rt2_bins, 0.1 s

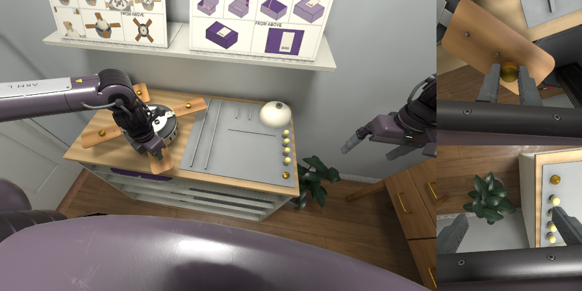R 434 -357 1092, 0 0 -100, 0 100 0, 110. L 382 287 967, 1 0 -100, -42 -91 0, 22. Base. Head 10 57. Camera 124 12 1497, 53 10 -84, 18 -98 0

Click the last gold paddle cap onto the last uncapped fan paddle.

0 128 128 128 128 128 128 0 132 130 128 128 128 128 255 128 128 128 128 128
